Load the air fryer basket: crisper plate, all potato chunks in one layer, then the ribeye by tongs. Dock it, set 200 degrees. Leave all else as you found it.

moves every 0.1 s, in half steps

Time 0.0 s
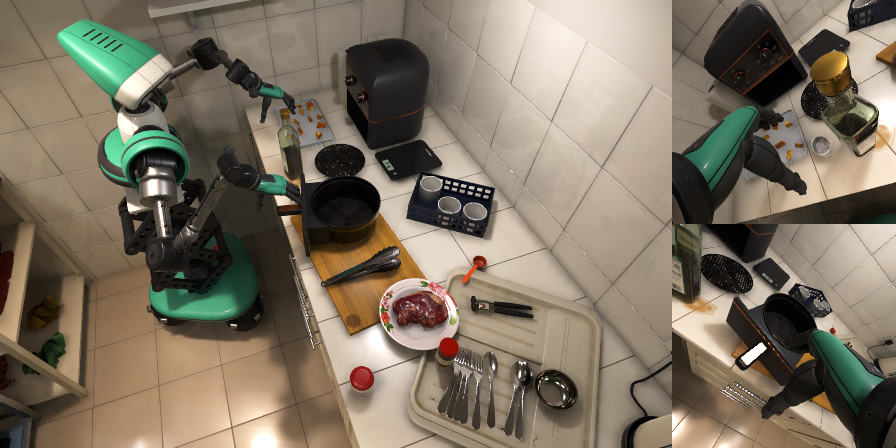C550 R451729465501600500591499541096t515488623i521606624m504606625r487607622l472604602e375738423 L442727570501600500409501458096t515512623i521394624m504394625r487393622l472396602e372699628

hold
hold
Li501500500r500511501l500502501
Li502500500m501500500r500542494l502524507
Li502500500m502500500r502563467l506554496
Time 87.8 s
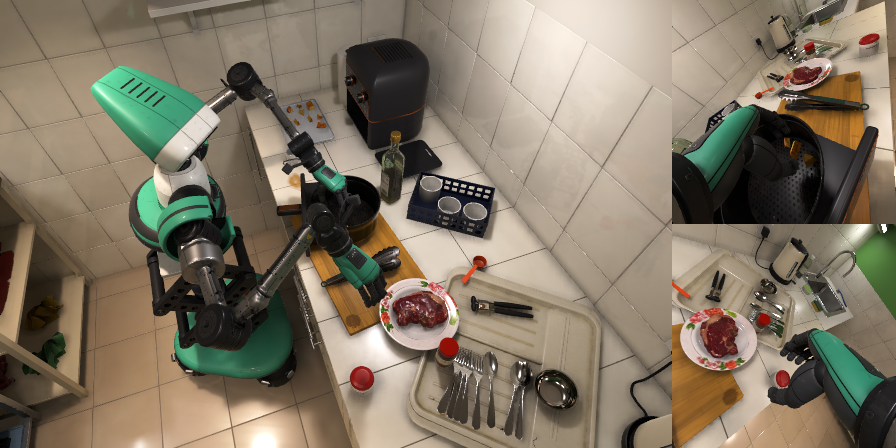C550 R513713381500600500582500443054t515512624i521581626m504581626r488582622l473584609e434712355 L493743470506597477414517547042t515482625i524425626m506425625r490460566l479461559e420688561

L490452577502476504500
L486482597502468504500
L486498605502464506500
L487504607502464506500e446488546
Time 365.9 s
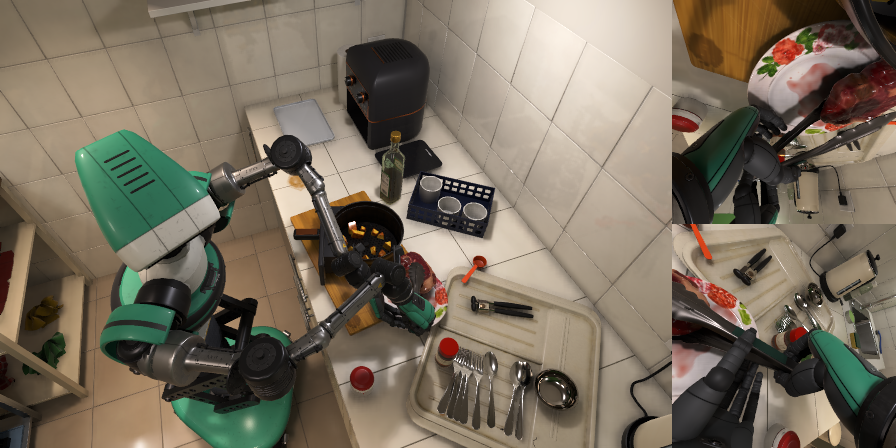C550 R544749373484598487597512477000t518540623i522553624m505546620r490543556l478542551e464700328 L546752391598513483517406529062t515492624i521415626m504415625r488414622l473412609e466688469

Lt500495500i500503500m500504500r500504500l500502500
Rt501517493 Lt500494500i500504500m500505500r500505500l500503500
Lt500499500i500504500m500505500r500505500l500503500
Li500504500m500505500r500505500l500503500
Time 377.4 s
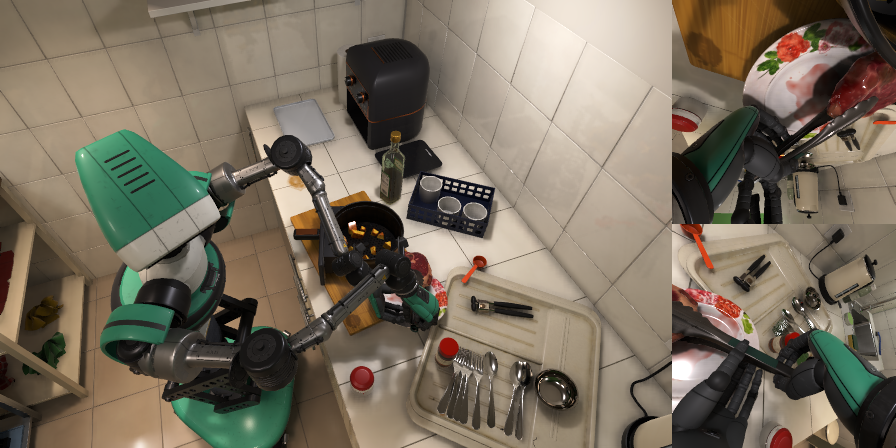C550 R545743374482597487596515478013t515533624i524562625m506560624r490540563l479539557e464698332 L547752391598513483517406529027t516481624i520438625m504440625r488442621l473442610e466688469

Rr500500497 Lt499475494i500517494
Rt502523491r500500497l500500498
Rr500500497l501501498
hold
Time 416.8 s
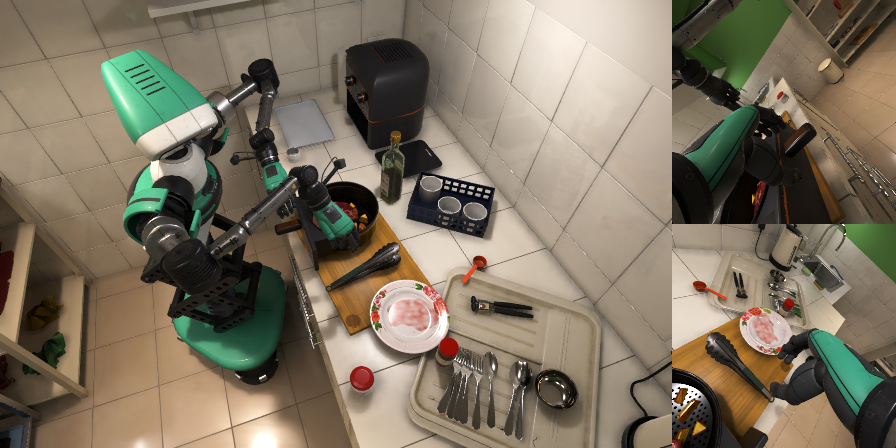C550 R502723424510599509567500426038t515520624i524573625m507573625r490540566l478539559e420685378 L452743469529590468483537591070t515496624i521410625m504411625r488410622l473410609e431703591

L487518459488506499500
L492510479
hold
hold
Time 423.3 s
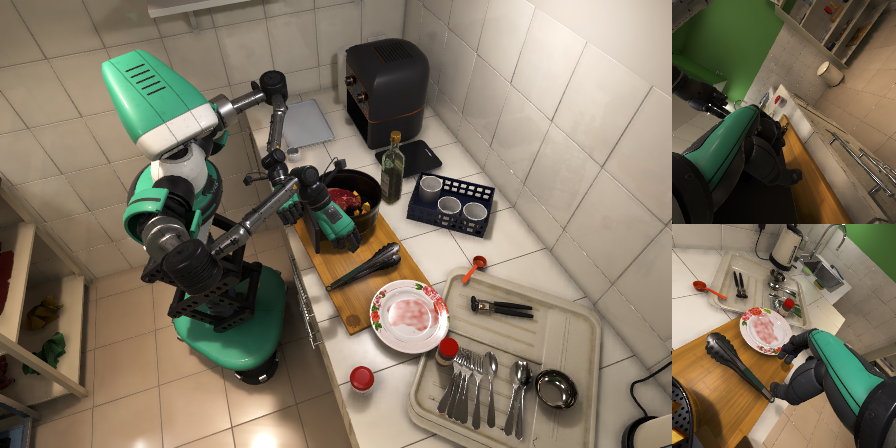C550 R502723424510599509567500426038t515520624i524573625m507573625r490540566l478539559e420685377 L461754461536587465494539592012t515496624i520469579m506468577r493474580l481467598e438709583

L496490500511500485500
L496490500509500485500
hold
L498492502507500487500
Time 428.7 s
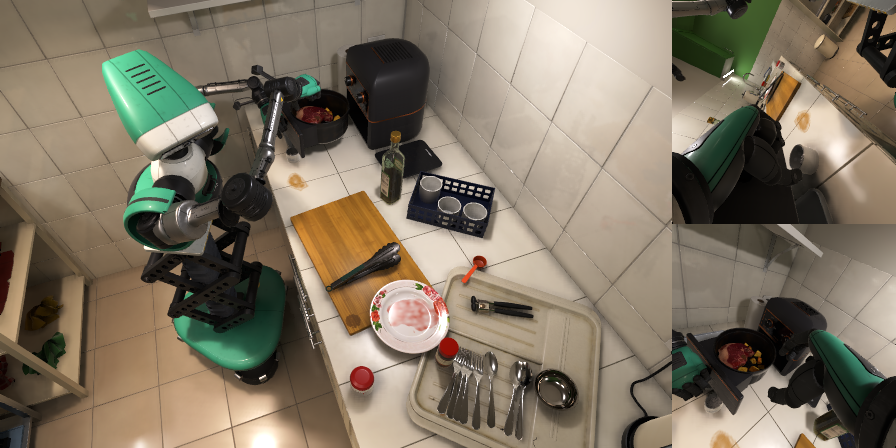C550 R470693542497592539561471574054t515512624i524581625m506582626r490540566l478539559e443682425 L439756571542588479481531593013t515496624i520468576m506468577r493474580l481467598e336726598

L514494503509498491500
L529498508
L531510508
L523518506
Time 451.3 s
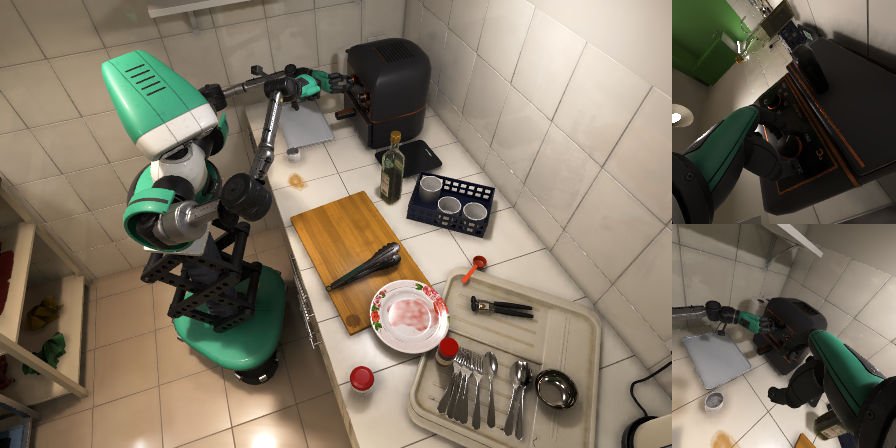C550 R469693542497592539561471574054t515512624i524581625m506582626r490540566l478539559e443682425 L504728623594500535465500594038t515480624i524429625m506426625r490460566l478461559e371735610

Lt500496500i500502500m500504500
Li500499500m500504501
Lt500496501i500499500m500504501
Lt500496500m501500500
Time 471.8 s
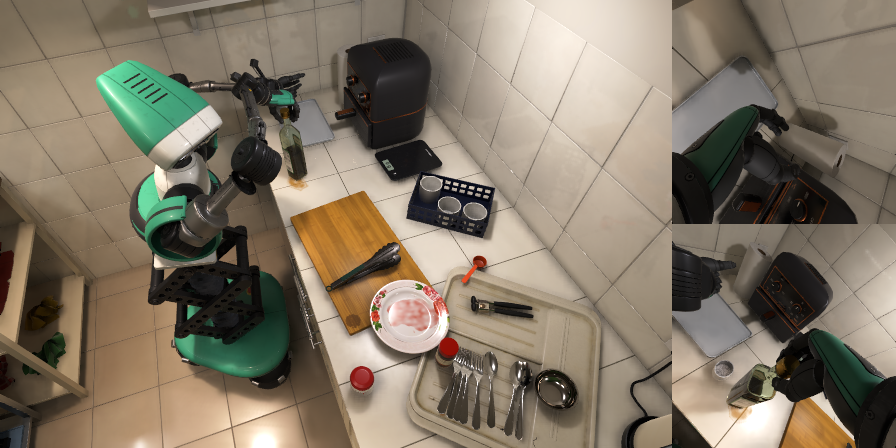C550 R452712546511599509576486563019t515528624i522563626m504561625r488556622l472559609e449669442 L456728629583500556534420450056t515489624i524417625m506418625r490459566l479461559e346718598

Ri500501500m500501500r500501500l500501500
Rt500499500i500501500m500502500r500502500l500502500
Rt500499500i500502500m500503500r500503500l500503500
Rt500498500i500503500m500503500r500504500l500504500
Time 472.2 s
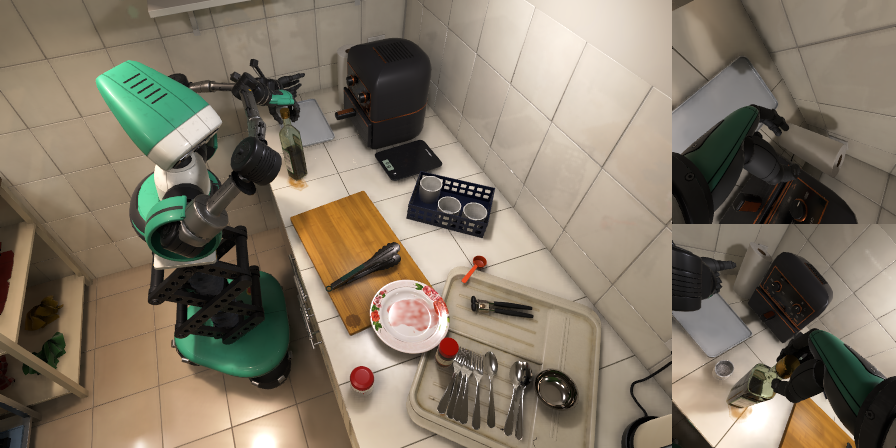C550 R452712546511599509576486563024t515526625i522566626m504564626r488559622l472561609e449669442 L456728629583500556534420450056t515489624i524417625m506418625r490459566l479461559e346718598

Rt500493500i500509499m500510500r500508499l500512500
Rt500489500i499514499m500515499r500519500l500514501
Rt500487500i499514499m501520498r500516500l501515500
Rt500491500m500513499r500512500l501511499
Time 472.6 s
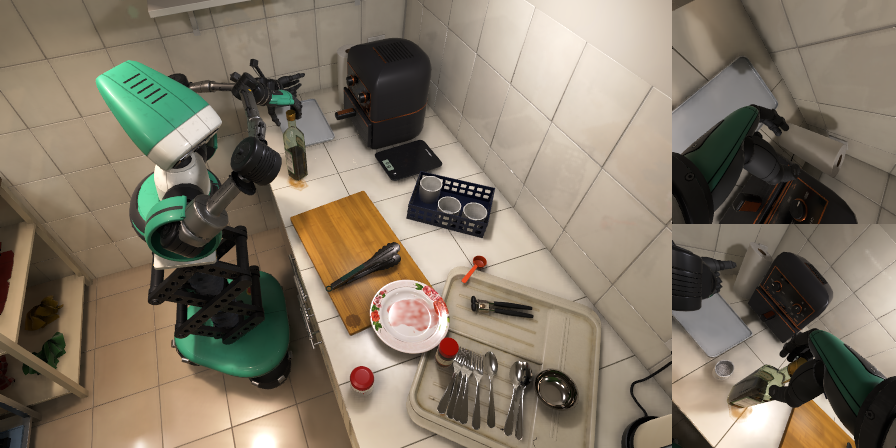C550 R452713546511599509576486563049t515515625i521579625m504579625r488575622l472576610e449669442 L456728629583500556534420450056t515489624i524417625m506418625r490459566l479461559e346718598

Rt500496500m500504500r500508500l501509499
Rm500498501l500505500
hold
hold
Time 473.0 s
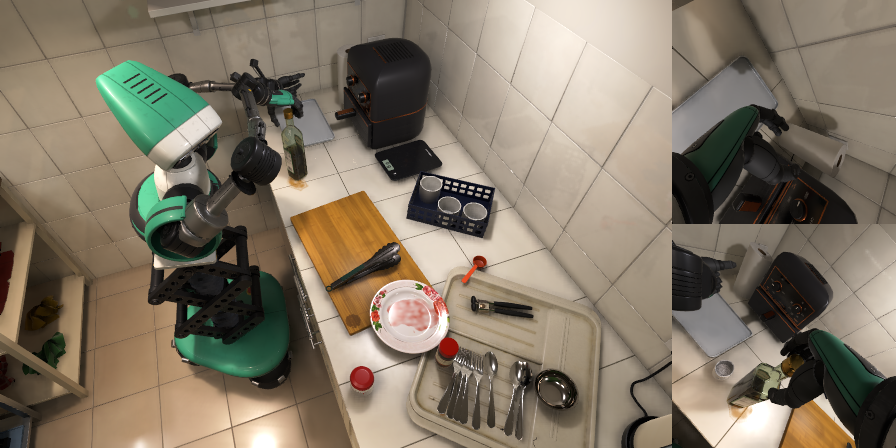C550 R452713546511599509576486563057t515511625i521583625m504583625r488583622l472585609e449669442 L456728629583500556534420450056t515489624i524417625m506418625r490459566l479461559e346718598

hold
hold
hold
hold
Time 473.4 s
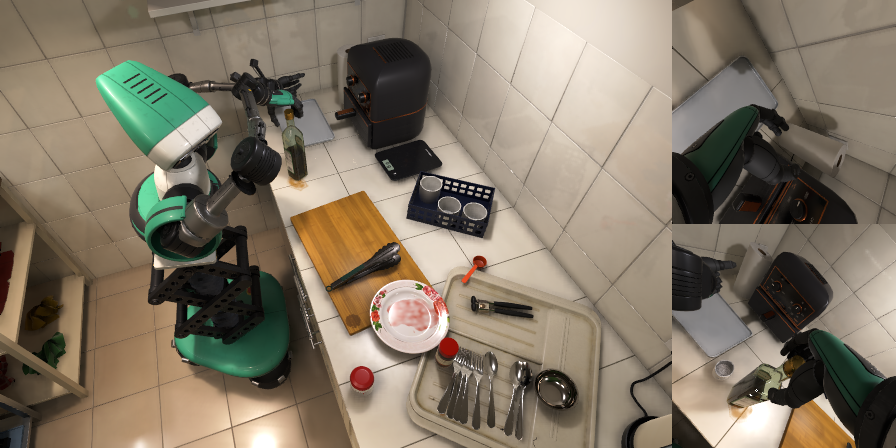C550 R452713546511599509576486563057t515511625i521583625m504583625r488583622l472585609e449669442 L456728629583500556534420450056t515489624i524417625m506418625r490459566l479461559e346718598

hold
hold
hold
hold
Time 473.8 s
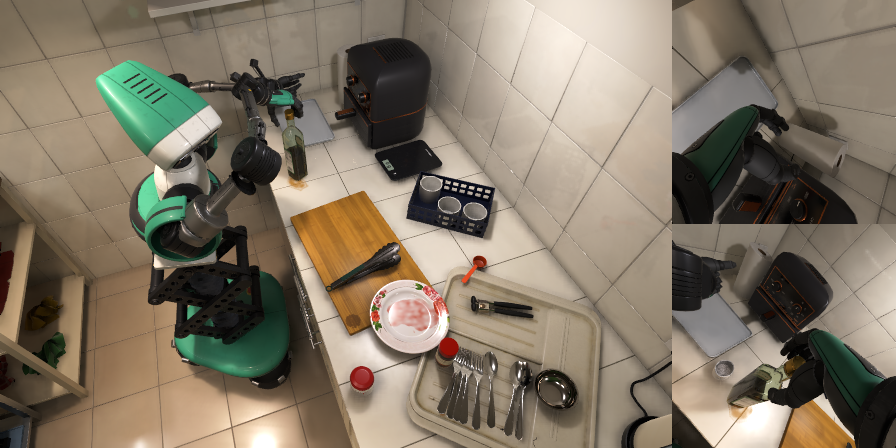C550 R452713546511599509576486563057t515511625i521583625m504583625r488583622l472585609e449669442 L456728629583500556534420450056t515489624i524417625m506418625r490459566l479461559e346718598

hold
hold
hold
hold
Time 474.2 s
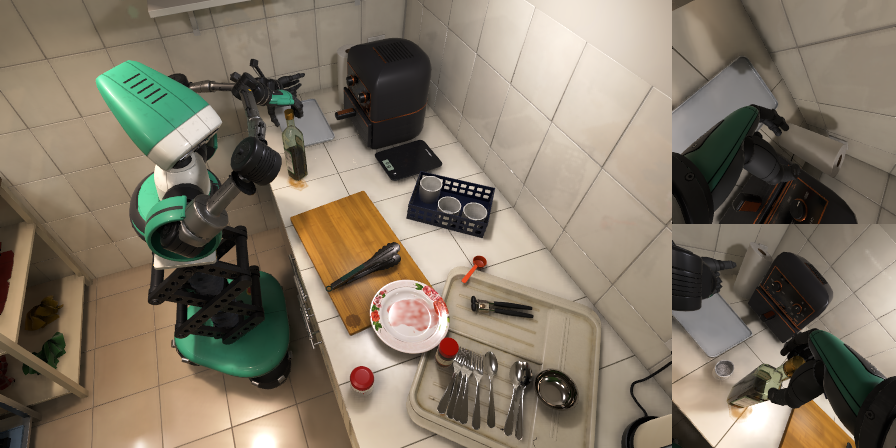C550 R452713546511599509576486563057t515511625i521583625m504583625r488583622l472585609e449669442 L456728629583500556534420450056t515489624i524417625m506418625r490459566l479461559e346718598

R500488500
R500466500
R500442500
R500424498e482480499
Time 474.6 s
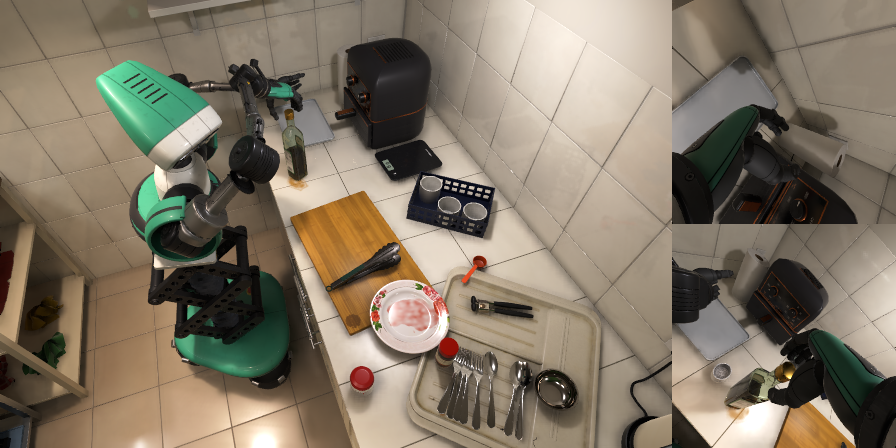C550 R452704546511599509576486563057t515511625i521583625m504583625r488583622l472585609e448668442 L456728629583500556534420450056t515489624i524417625m506418625r490459566l479461559e346718598

R503420484e485478485
R505426457e495480462
R510444429e507486437
R513466407e513494415
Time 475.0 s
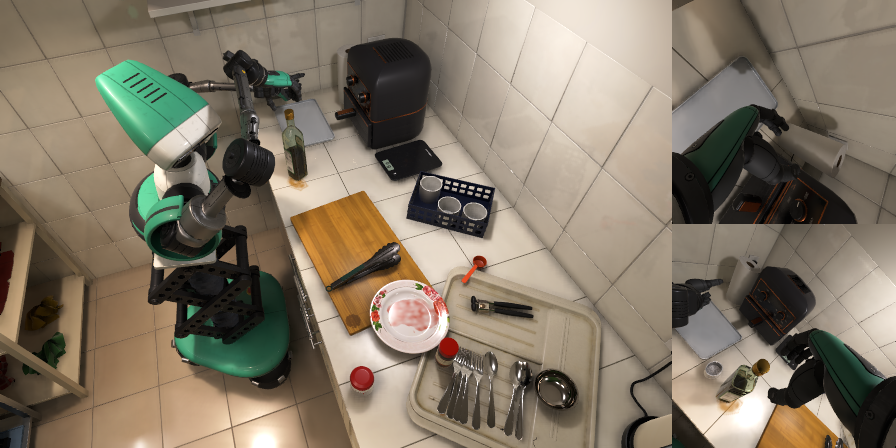C550 R454690536511599509576486563057t515511625i521583625m504583625r488583622l472585609e446664435 L456728629583500556533420450056t515489624i524417625m506418625r490459566l479461559e345717598

R516482394e516504402
R515488392e514512401
R516490396e508516405
R514490405e503518411
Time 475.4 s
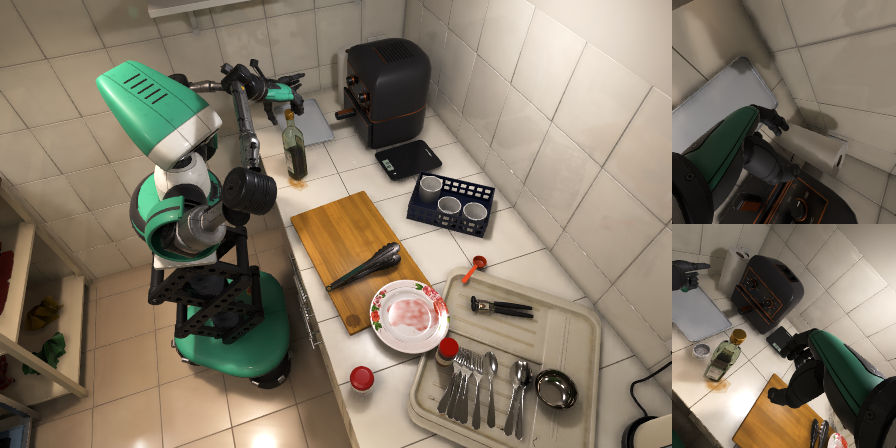C550 R457688513511599510576485563057t515511625i521583625m504583625r488583622l472585609e449665414 L456728629583500556533420450056t515489624i524417625m506418625r490459566l479461559e346718598

R510492421e498516428
R507494439
R505496461
hold
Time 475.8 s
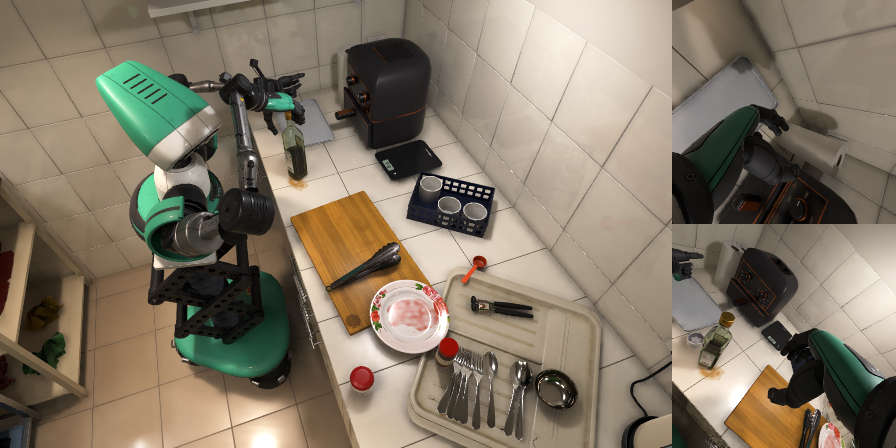C550 R459686502511599509576486563057t515511625i521583625m504583625r488583622l472585609e449669402 L456728629583500556533420450056t515489624i524417625m506418625r490459566l479461559e345718598

hold
hold
hold
hold
R502500498
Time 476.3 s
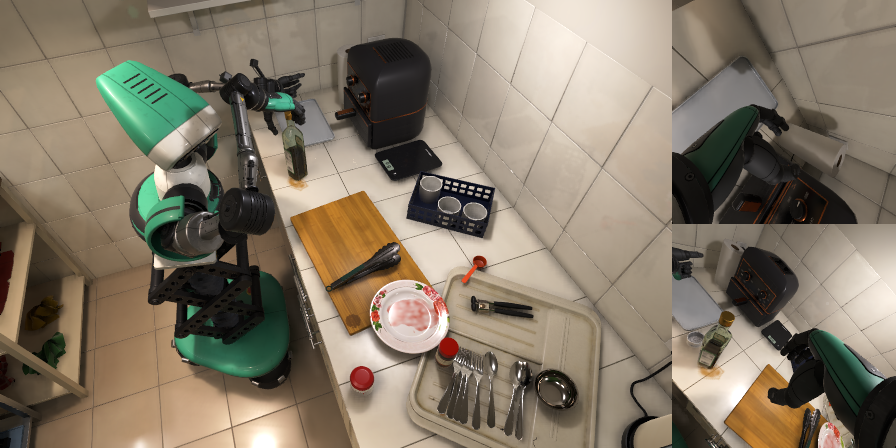C550 R459687502511599509576486563057t515511625i521583625m504583625r488583622l472585609e449669402 L456728629583500556534420450056t515489624i524417625m506418625r490459566l479461559e346718598

R502500500
hold
hold
hold
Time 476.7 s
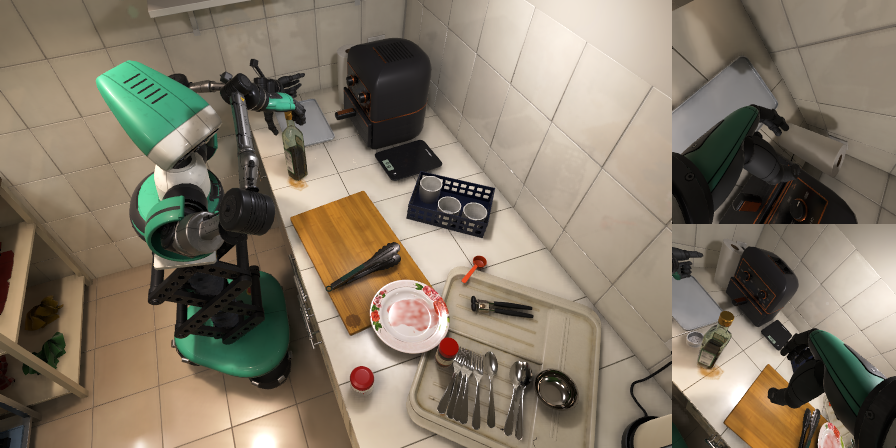C550 R459687502511599509576486563057t515511625i521583625m504583625r488583622l472585609e449669402 L456728629583500556534420450056t515489624i524417625m506418625r490459566l479461559e346718598

hold
hold
hold
hold
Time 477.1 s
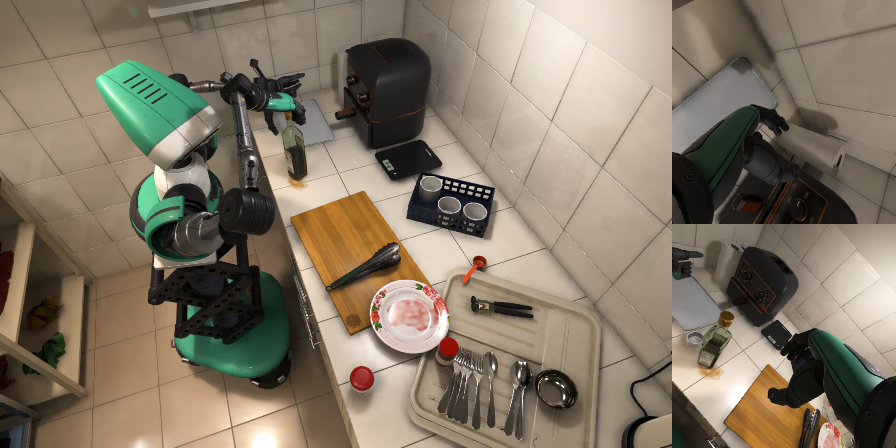C550 R459687502511599509576486563057t515511625i521583625m504583625r488583622l472585609e449669402 L456728629583500556534420450056t515489624i524417625m506418625r490459566l479461559e346718598

hold
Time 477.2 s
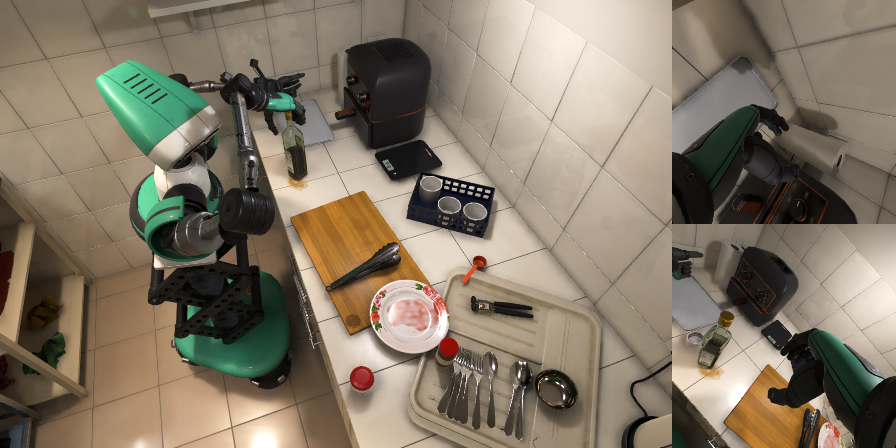C550 R459687502511599509576486563057t515511625i521583625m504583625r488583622l472585609e449669402 L456728629583500556534420450056t515489624i524417625m506418625r490459566l479461559e346718598

hold
hold
hold
hold
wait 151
done
